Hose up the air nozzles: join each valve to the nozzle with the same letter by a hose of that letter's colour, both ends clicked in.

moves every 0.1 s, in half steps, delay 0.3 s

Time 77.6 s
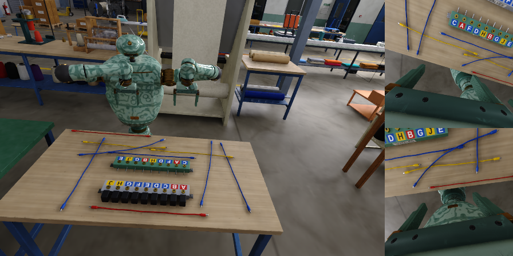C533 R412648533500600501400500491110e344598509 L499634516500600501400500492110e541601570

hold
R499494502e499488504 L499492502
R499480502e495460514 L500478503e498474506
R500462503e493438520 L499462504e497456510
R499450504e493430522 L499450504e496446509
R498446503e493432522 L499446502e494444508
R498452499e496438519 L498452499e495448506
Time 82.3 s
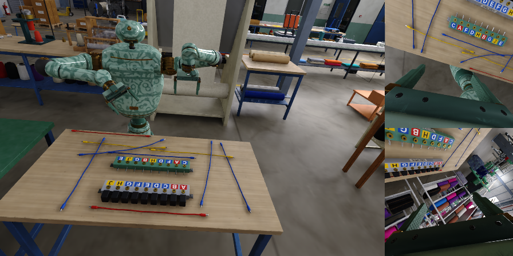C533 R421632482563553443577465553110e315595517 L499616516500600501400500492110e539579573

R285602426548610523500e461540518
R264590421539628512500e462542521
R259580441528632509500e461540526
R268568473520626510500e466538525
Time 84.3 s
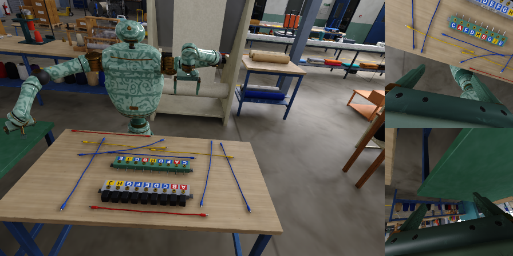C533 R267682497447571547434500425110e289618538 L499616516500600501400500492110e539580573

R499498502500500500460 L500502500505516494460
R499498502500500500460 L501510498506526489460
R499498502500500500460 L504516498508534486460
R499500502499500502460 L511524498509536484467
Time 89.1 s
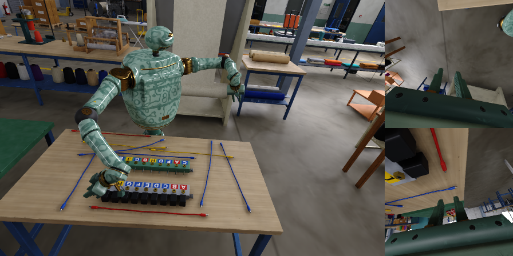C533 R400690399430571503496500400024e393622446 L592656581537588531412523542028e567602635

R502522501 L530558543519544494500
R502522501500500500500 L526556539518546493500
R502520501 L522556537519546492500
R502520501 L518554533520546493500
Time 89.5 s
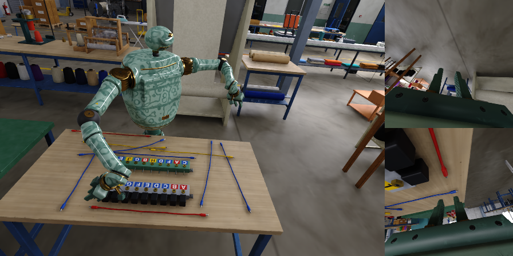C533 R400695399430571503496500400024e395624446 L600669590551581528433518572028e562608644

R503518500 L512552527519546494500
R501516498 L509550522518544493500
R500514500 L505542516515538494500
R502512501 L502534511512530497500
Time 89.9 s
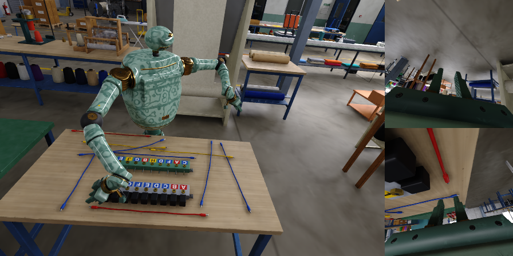C533 R400699399430571503496500400024e398627447 L603681597564574519463508592028e558610651

R500508500 L500524507510522497500
L500516503505514496500
hold
L500500500500502500500
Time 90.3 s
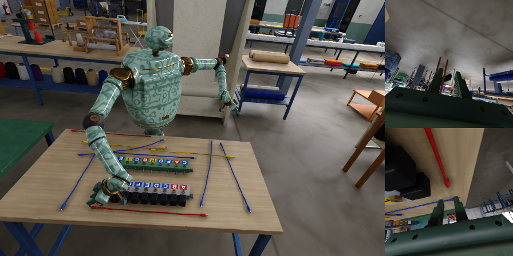C533 R401702399430571503496500400024e399629447 L604688599569571512482501598028e556610653

R500500500
hold
hold
hold
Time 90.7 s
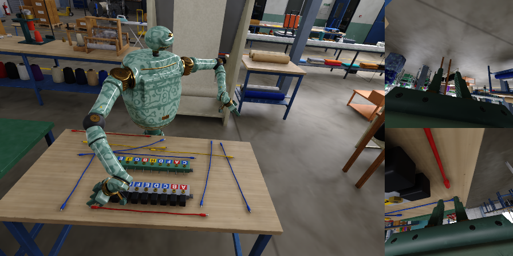C533 R401702399430571503496500400024e399629447 L604689599570571511485500599028e556610653

L499500502
R502498501
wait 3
R505516496500500500496
R512532494
R512538494499498502500
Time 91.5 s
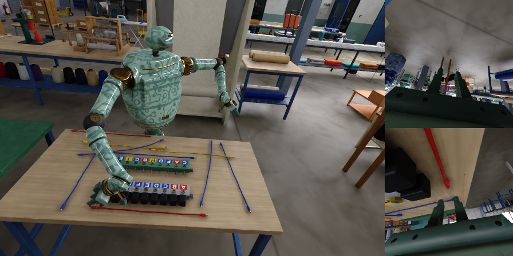C533 R401702399430571503496500400024e399629447 L604689599570571511485500599028e556610653

R508536496
R504530498500498500500
R500522500 L499498502
R500516500
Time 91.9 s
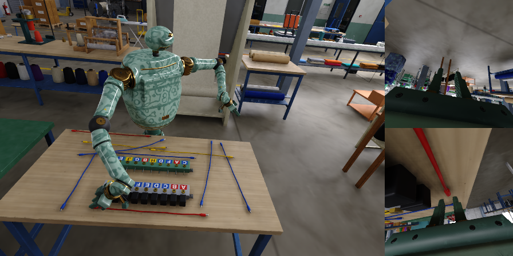C533 R403708398429570502497500400020e407634448 L604689599570571511485500599028e556610653

R500518500
hold
hold
R504508501
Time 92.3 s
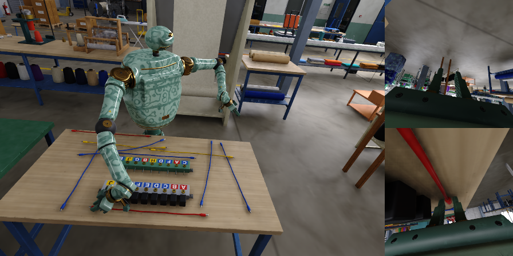C533 R403711398428570502497500400020e411637450 L604689600570571511485500599028e556610653

R507500500
R508500499
R507502500
hold
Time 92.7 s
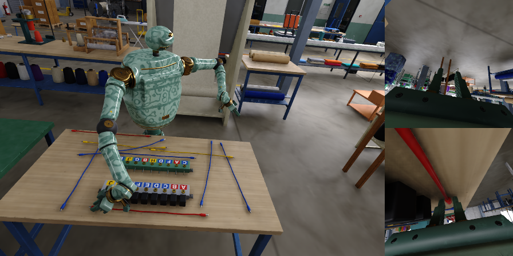C533 R403711398428570502497500400020e410636449 L604689599570571511485500599028e556610653

hold
hold
R502502501500500497480
hold
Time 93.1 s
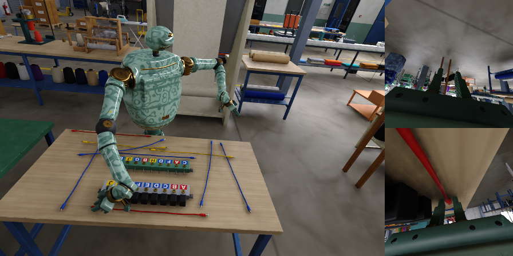C533 R404711398429570502497500400020e410636449 L604689599570571511485500599028e556610653

hold
hold
R501502498500500500500
hold
hold
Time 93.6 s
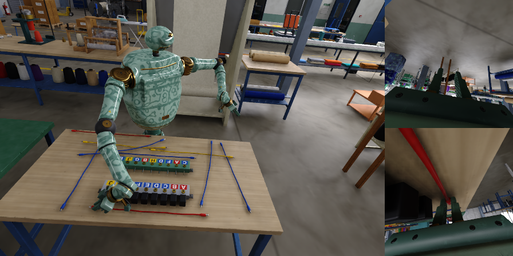C533 R404711398429571502497500400011e410636449 L604689599570571511485500599028e556610653

R500486500
R500468500
R500446500500498500500 L500498500
R502426501500494500500
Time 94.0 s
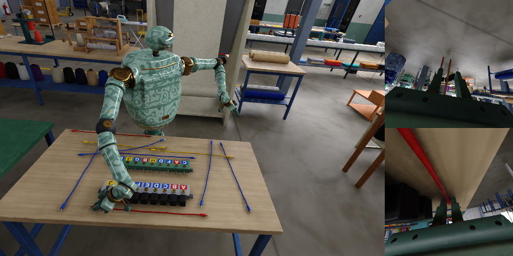C533 R405709398429570502497500400011e409636449 L604689599570571511485500599028e556610653

R506400499500486500500e441436486
R510382500500476500500
R513376502502466501500
R516376502502456501500
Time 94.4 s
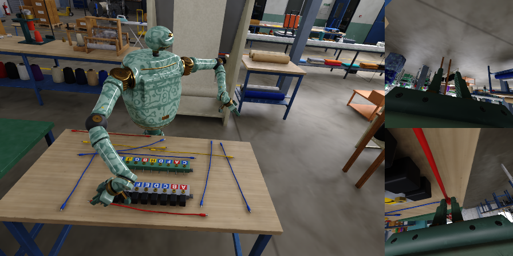C533 R405694397430571497504499400011e398625446 L604689599570571511485500599028e556610653

R517386500502450501500
R520394500502446501500
R523402500500446503500
R526408499500446503500
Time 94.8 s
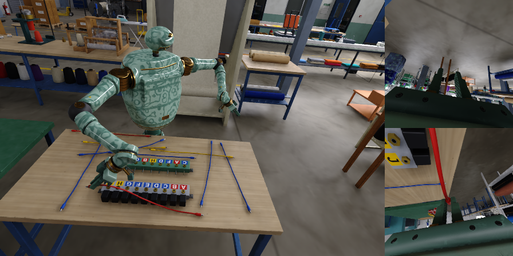C533 R409665398436571471540499409011e384613447 L604689599570571511485500599028e556610653

R528410499502446501500
R531410498500446500500
R537404500500446500500
R546398499500448500500
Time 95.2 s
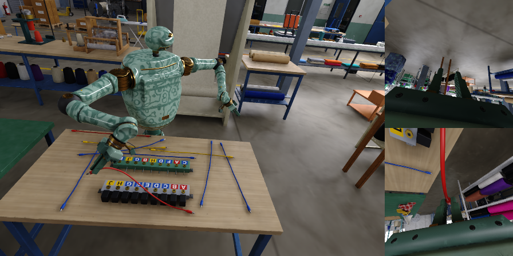C533 R415648398450571450570500429011e374607450 L604689599570571511485500599028e556611653

R556394499500456500500
R566392499500466500500
R574394498500478500500
R581400498500488500500e576450475 Le500498500
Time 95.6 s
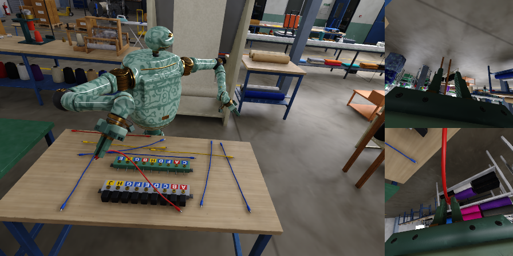C533 R426623398475571434593500464011e372603451 L604689599570571511485500599028e556611653

R590410500500494500500e583428482
R597418500e590412493
R604428501e597422500
R610438503e603432510
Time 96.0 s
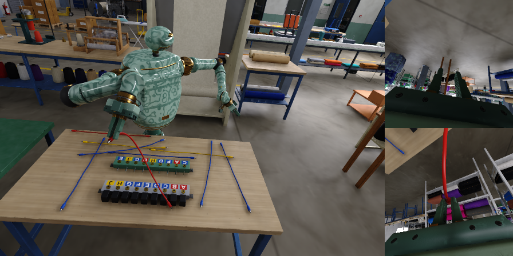C533 R442604397480571433596500472011e388592446 L604688599570571511485500599028e556610653

R616456509498498499500e606450515
R618470523498496499500e606466519
R612484547498492499500
R604492571498490499500
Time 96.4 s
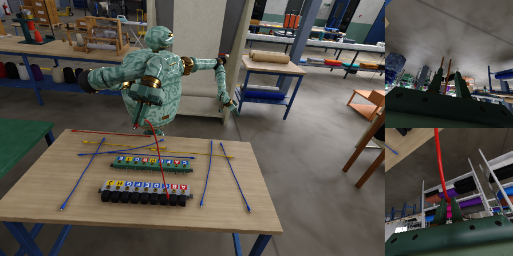C533 R466590398480571433596500472011e411577448 L604689599570571511485500599028e556610653

R594498588498488499500
R586500595501486498500
R582500597501486498500
R580500597501486498500
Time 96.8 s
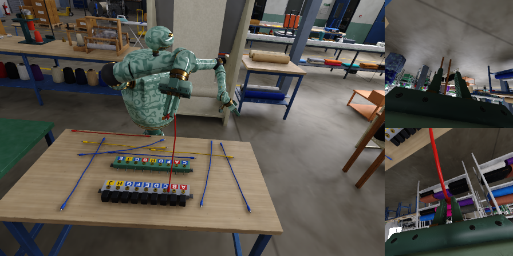C533 R492588415486570430598500480011e429570454 L604689599570571511485500599028e556610653

R580500600500486500500
R580500600500486500500
R581500598501486498500
R581500598501486498500
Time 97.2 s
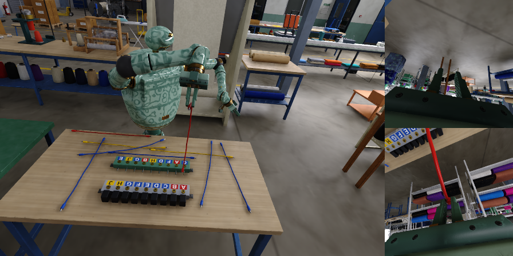C533 R507588434493570429599500489011e442565463 L604689599570571511485500599028e556610653

R580502600500486500500e572506564
R577508598500486500500
R570532587500486500500
R556562569501488498500
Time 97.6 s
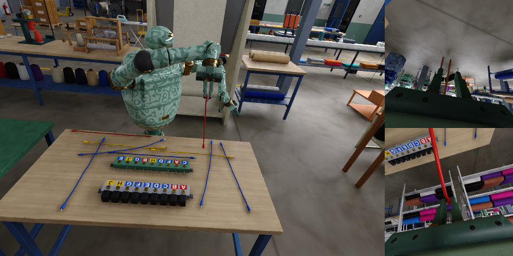C533 R526588456500570429600500499011e457563477 L604689599570571511485500599028e556610653

R518588529
R480604487
R447600458
R425586444
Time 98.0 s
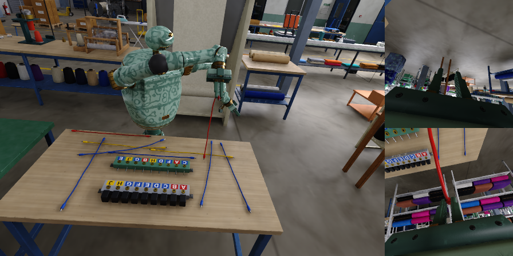C533 R537600470505570429600499507011e467570483 L604689599570571511485500599028e556610653

R414576441502506501500
R409570442502510501500e438524433
R405566444502516501500e434522441
R401564446500520503500e437520450 L497500498
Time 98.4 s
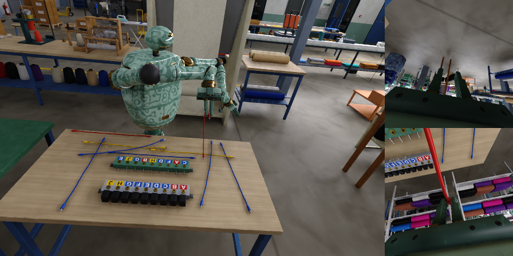C533 R523620459505570429600499506011e456576466 L604689599570571511485500599028e556610653

R397562450499522502500e437516458 L485498484500496500500
R394564455500526500500e436516462 L468498469500494500500
R392564461502530501500e441518468 L450500447500490500500
R391564465502532501500e445518474 L432502427500486500500
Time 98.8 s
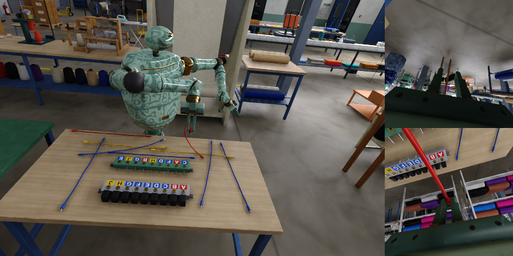C533 R501635448496570429600499493011e441581454 L603689598570571512483500599028e557611652

R396562472500532500500e450516477 L422502414500484500500e550534397
R401558478499532502500e454522481 L416502409500484500500e545538376
R409554484500530503500e459524484 L415502406500482500500e535540364
R417552490500530500500e464522488 L414504405500482500500e522536354
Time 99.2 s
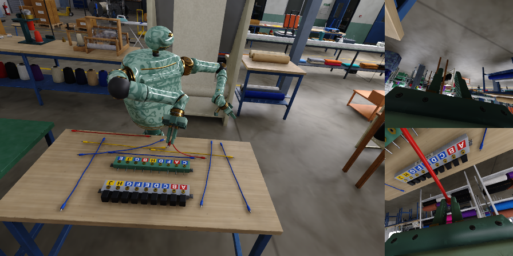C533 R478649441480571432596499471011e429585448 L589689583568571518474500597028e565617637

R421552496500530500500 L414506405500482500500e511518343
R423554500500528500500 L414508405499482502500e497490325
R427558500500526500500 L414510408499482502500e480478330
R433556502502526501500 L418512416500484500500e465488354
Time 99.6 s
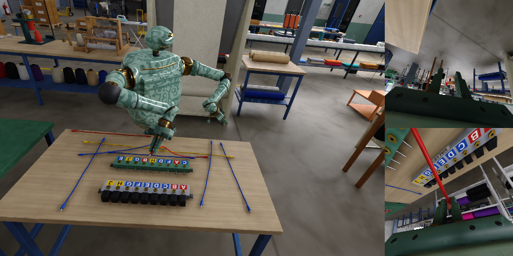C533 R459662439465571438587499450011e420590445 L570690563566571527462500592028e570624605

R458534503 L447508448500490500500
R486510505500506500500
hold
R503496502500500500500 L502500504
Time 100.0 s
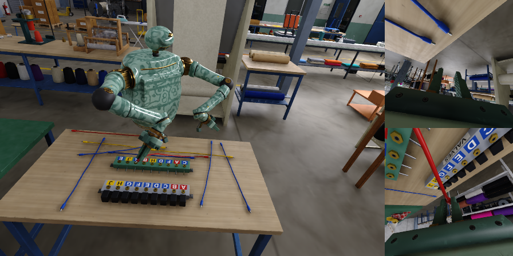C533 R446673438455571446577500436011e415596443 L554692546563570535452500588028e565621575

hold
hold
hold
R472532504500510500500 L465510464499492502500
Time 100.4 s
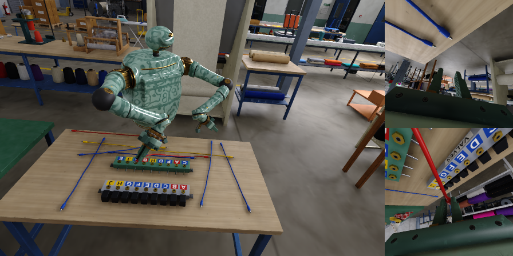C533 R446673439455571446576500436011e415596444 L554692546562570534452500588028e565621575

R444568505500520500500e468556493 L428520423499486502500
R433590500501522498500e461574496 L412522407500484500500
R438592499501522498500e464574501 L414524411500484500500
R462562504498514499500e470556503 L431524428499486502500
